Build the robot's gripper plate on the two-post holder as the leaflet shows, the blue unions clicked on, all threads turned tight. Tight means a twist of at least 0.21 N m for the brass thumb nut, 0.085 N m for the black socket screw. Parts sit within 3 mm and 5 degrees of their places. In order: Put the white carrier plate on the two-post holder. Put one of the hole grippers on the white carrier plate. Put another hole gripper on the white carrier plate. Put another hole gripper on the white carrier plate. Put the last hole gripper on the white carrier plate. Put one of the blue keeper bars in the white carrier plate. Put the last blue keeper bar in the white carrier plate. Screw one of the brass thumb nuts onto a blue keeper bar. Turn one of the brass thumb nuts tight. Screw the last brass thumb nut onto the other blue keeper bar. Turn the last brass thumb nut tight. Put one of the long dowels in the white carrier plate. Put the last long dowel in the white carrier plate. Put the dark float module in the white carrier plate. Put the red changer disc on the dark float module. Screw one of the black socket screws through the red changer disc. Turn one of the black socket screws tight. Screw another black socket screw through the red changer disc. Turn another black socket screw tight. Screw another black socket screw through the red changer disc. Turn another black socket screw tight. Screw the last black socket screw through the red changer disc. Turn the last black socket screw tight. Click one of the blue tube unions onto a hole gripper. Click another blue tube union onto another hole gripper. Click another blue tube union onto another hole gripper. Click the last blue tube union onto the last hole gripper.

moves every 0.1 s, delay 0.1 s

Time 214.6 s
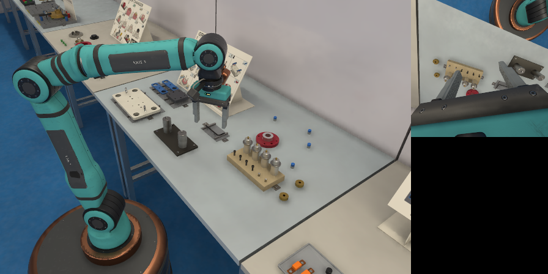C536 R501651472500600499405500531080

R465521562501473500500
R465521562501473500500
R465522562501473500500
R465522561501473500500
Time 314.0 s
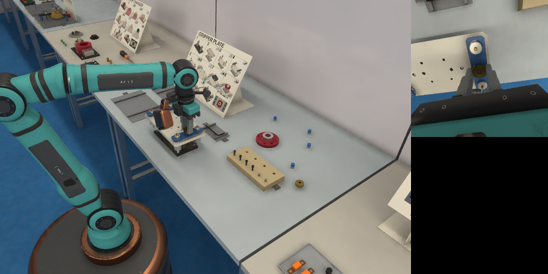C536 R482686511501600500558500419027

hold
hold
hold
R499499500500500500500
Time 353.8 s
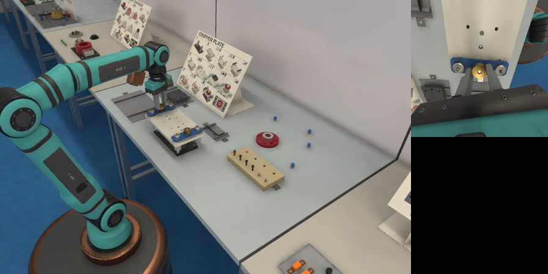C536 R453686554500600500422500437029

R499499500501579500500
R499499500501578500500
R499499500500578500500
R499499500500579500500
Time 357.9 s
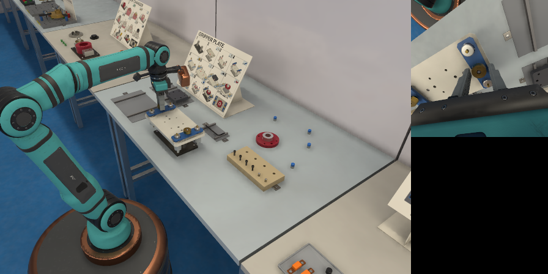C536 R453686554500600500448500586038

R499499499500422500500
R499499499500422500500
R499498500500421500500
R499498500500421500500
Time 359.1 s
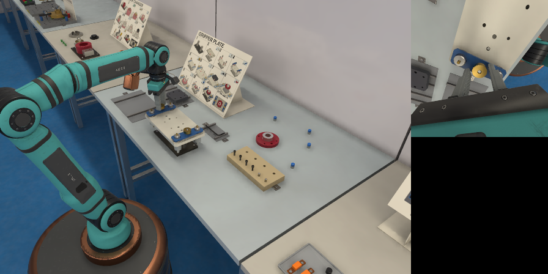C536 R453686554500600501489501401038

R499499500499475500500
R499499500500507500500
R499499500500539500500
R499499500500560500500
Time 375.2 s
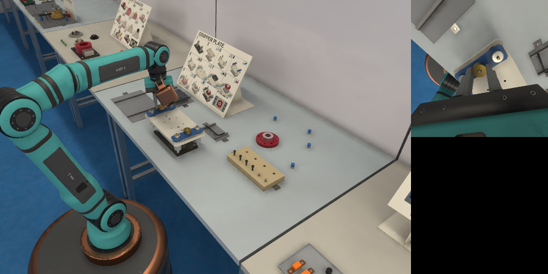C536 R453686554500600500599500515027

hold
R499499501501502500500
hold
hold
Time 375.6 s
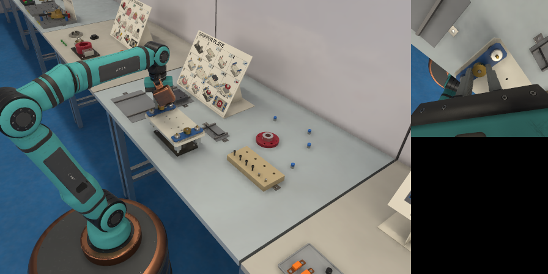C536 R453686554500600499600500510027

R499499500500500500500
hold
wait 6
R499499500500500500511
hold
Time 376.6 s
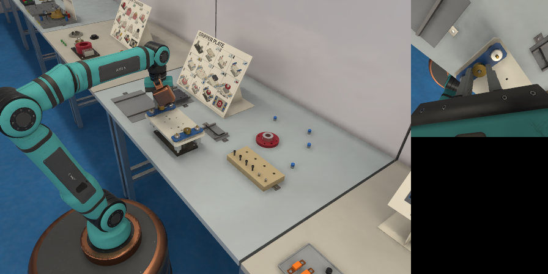C536 R453686554500600499600500510038

hold
R499493499
R500483499501501500500
R507474493501500500500
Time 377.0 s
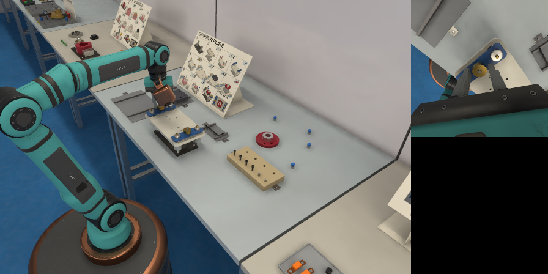C536 R453685554500600499600500509038

R518468484
R531471472500499500500
R543478461500498500484
R551488454
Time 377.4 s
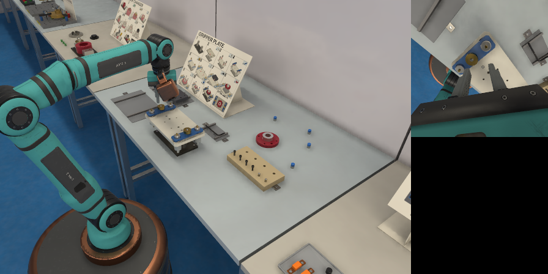C536 R460676548500600500599500510028

R556495449500498499500
R558502447499498499500
R559505447499498499500
R559508447499498499500
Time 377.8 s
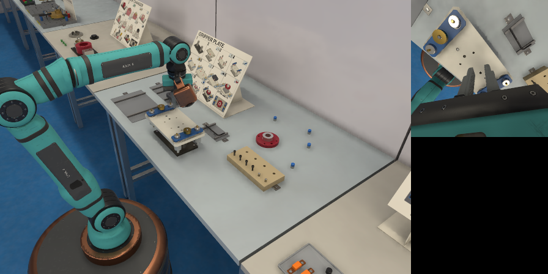C536 R475675535499600501599501512022

R559510447499498499500
R558512446499498499500
R558513446499498499500
R558513447499498499500
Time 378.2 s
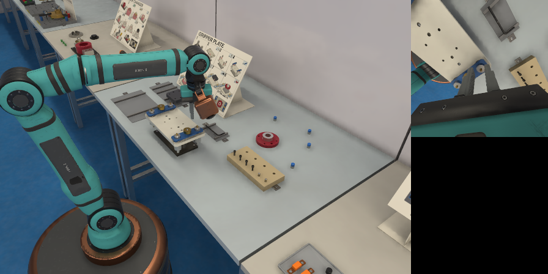C536 R493678519499600501599501515022

R558513447499498499500
R558513447499498499500
R558514447499498499500
R558515447499498499500
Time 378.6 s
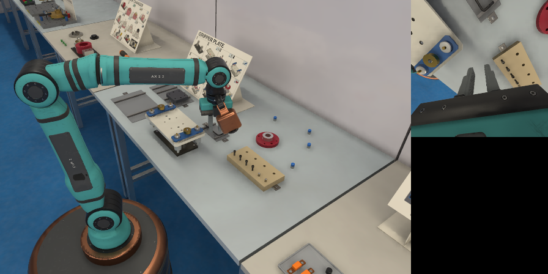C536 R513683501499600501599501517022

R558516448499498499500
R558518448499498499500
R558520449499498499500
R555523451499498499500
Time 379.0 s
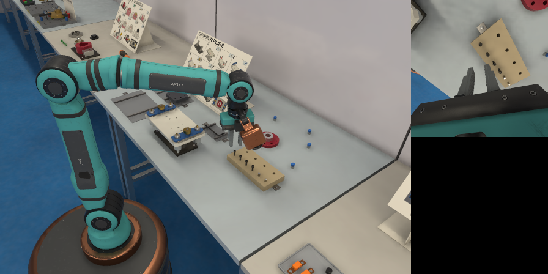C536 R530688486500600501598500519022

R551526454499498499500
R542527462499498499500
R530527473
R518521484
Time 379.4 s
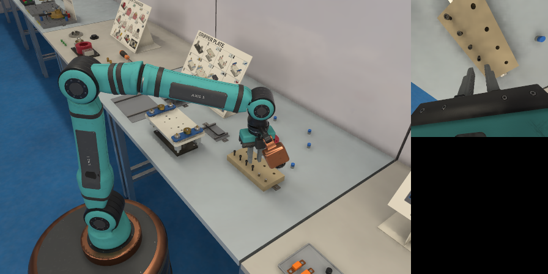C536 R544696473500600500598500521022

hold
R503505497
R500501499
hold
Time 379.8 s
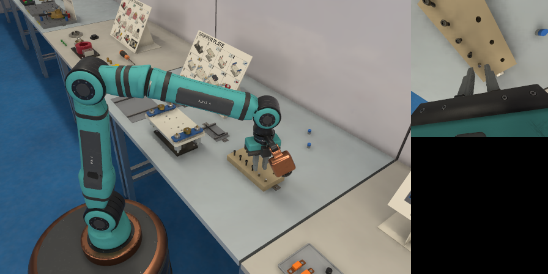C536 R547699471500600500598500521022

hold
R499500500
R499506501
R499513501
R499518501
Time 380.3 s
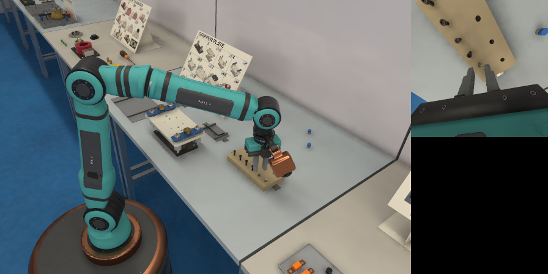C536 R547701471500600500598500521022

R499518501
R499513500
hold
R499502500
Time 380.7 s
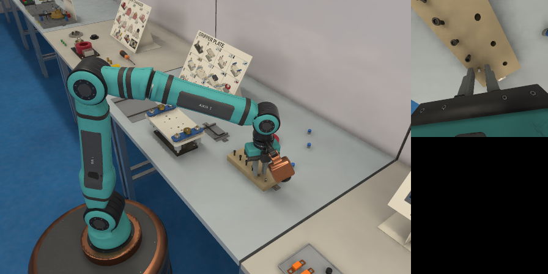C536 R547706471500600500598500521022

R499500501500499500485
hold
hold
R499499500500500500500
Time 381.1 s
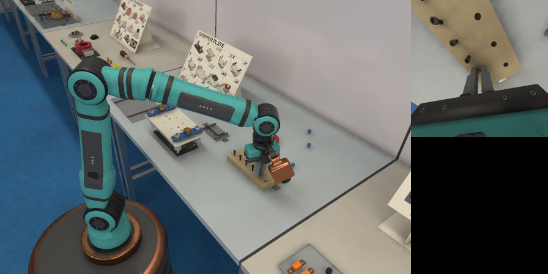C536 R547706471500600500598500522007

hold
R499499500500500500497
hold
hold
hold
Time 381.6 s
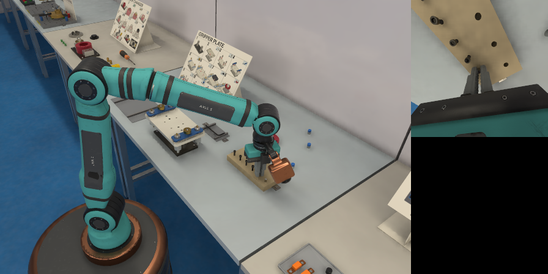C536 R547706471500600500598500522007

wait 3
R499490500
R499479500
R499461500
R499448501
R494442504
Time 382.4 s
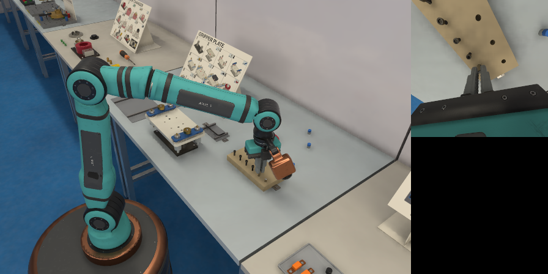C536 R547698471500600500598500522007

R487443509
R474449518
R461457527
R450466535
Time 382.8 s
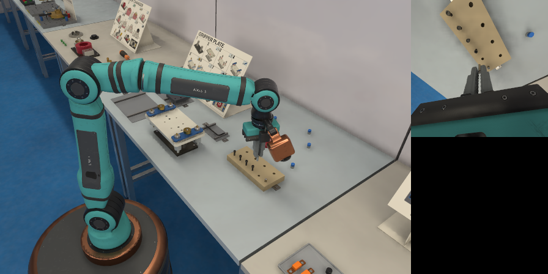C536 R541682475500600500598500522007

R443474539
R441481542
R439486543
R439489543
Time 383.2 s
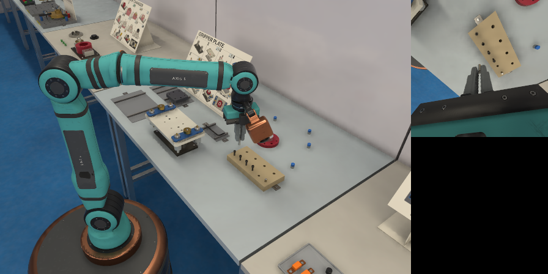C536 R524676487500600499598500522007

R438491543
R438493543
R438495543
R438496543
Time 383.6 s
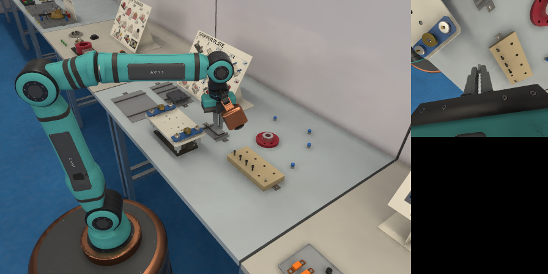C536 R506673500500600499598500522007

R438498543
R438500543
R438503543
R441508541
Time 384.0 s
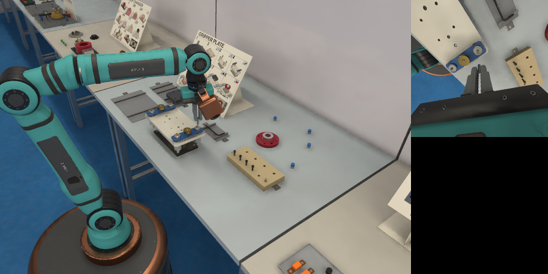C536 R488673514500600499598500522007

R446512537
R459516528
R472517519
R484514510
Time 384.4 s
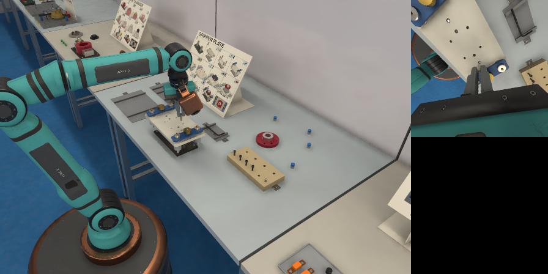C536 R474677523500600499598500522007

hold
hold
hold
hold
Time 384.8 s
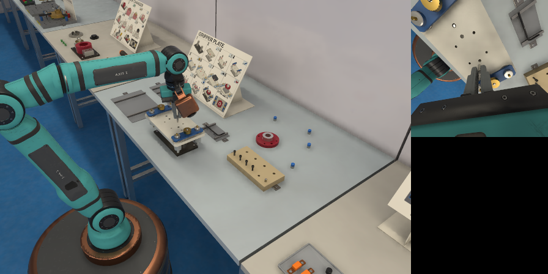C536 R472680525500600500598500522007

hold
R500499500
R500500501
R501502501
R500504501
R500506500
R499507500
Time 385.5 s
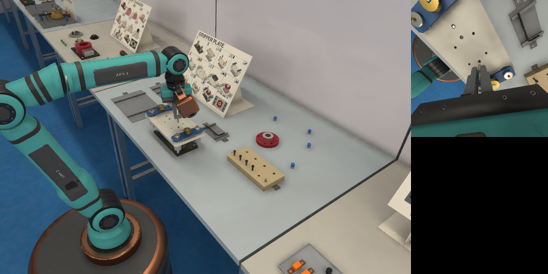C536 R472681525500600500598500522007

R499507500
R499507500
R499507500
R499507499
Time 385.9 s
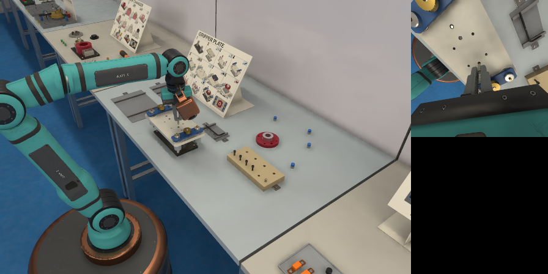C536 R472683525500600500598500522007

R499507499
R499507499
R499507500
R499508500
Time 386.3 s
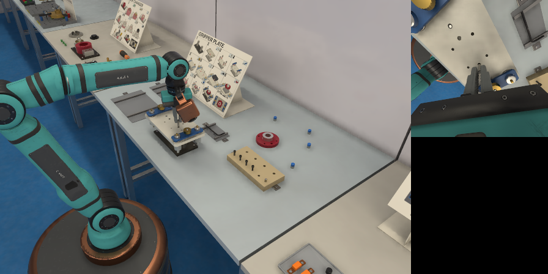C536 R472685525500600500598500522007

R499508499
hold
R499503499500500500515
hold
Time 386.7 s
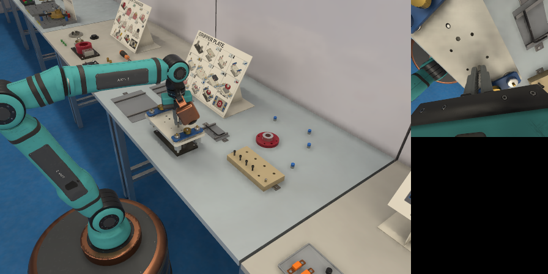C536 R472688525500600500598500522007

hold
hold
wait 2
R500489499
R502479498
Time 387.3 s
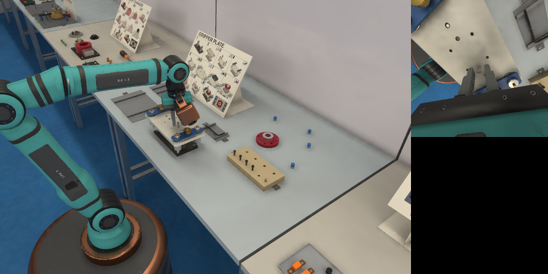C536 R472688525500600500598500522022

R511471491
R522470482
R537476471
R548485462
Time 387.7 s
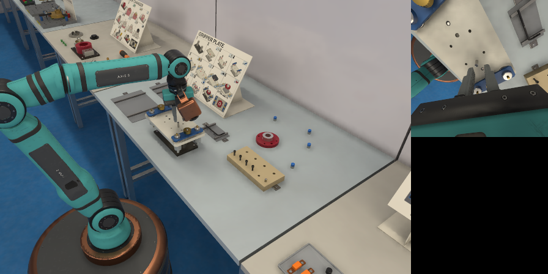C536 R476680522500600500598500522022

R556495456
R559502453
R560508452
R560511452
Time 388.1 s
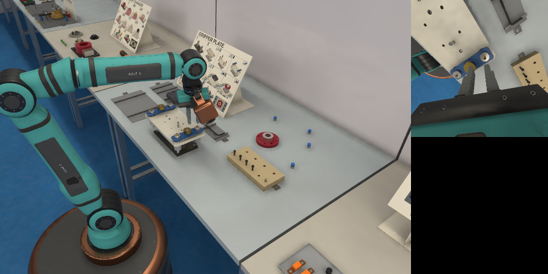C536 R493678509499600501598501522022

R560514452
R560516453
R560517453
R559518453
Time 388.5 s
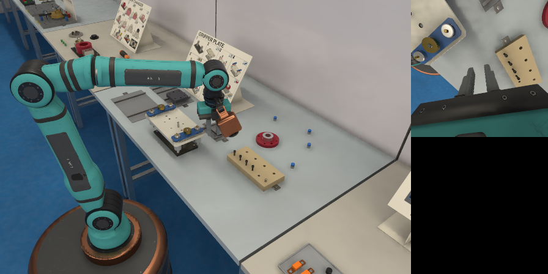C536 R511683495499600501598501522022

R559518453
R559519453
R559520454
R558521454
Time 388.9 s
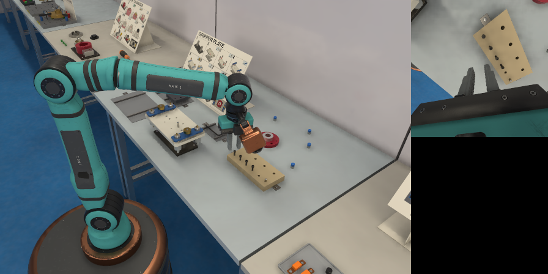C536 R529688481499600500598501522022

R556523456
R552523460
R540523468
R528520477
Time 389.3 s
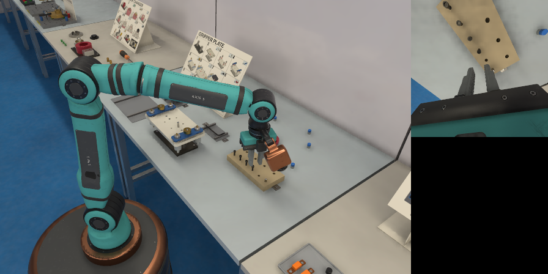C536 R546695468499600500598501522022

R516513487
R507507494
hold
hold
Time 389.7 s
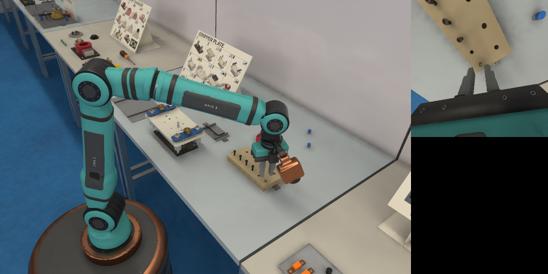C536 R551700463499600500598501522022

hold
hold
R499506502
R499512502
R499518502
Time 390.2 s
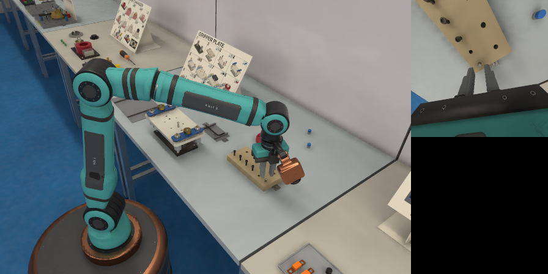C536 R552701463500600500598500522022

R499518501
R499513501
hold
hold
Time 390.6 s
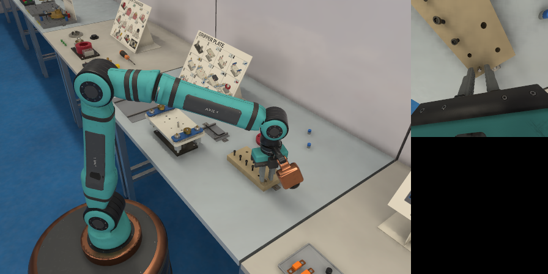C536 R552706463500600500598500522022

R499500501500500499485
hold
hold
hold
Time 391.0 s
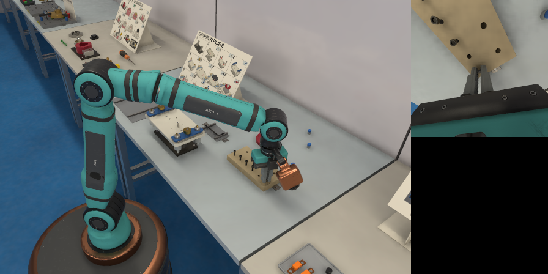C536 R552706464500600500598500522007

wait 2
R499489500
R499478500
R499460500
R497446501
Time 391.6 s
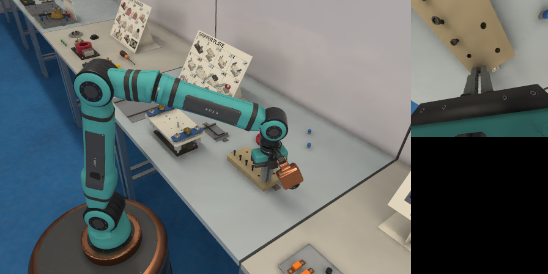C536 R552705464500600500598500522007

R493437505
R487434510
R475440521
R463450530
